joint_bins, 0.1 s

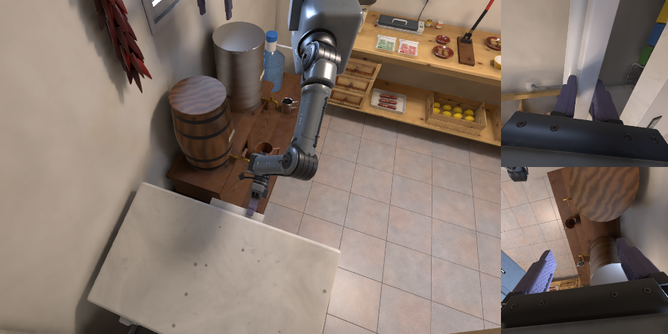R joints 154 5 -115 92 -64 64 -68, 393 20 1560, -2 4 -100, 92 -38 -3, 94. L joints 22 62 -82 99 -56 -99 -71, 265 533 986, 32 85 -42, -15 -39 -91, 26. Torso joints 675. Base. Camera 274 1041 2077, -1 -56 -83, -100 0 1

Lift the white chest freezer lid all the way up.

128 128 128 128 128 128 128 255 121 142 143 143 131 134 117 0 128 128 128 128
